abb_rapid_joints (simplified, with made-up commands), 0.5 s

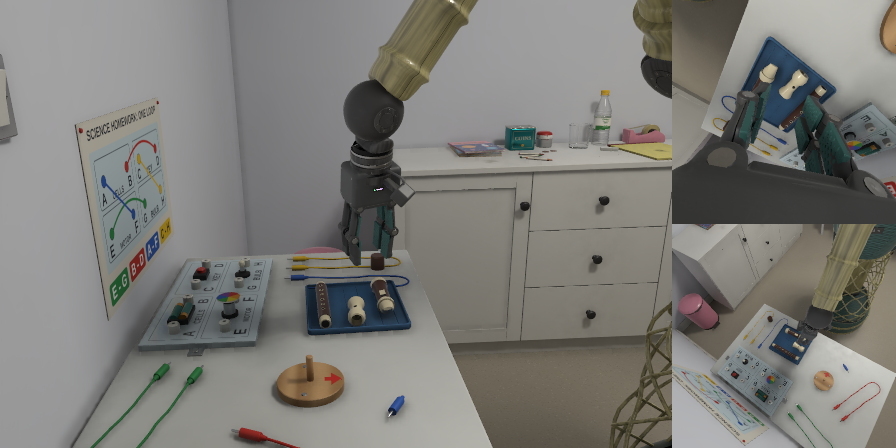R joints 135 -14 -8 103 4 -35 90, 733 -230 147, -5 -23 -97, 100 2 -5, 43. Torso joints 591. Camera 1090 574 465, -34 -89 -30, -93 36 -3
MoveAbsJ [134.7,-14.4,-7.5,103.5,3.7,-35.4,90.1], v10, fine, tool0;
g_MoveTo 43.2;
Set_torso [591.3];

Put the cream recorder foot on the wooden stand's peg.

MoveAbsJ [128.8,-13.7,-8.4,98.5,0.3,-38.0,114.3], v100, fine, tool0;
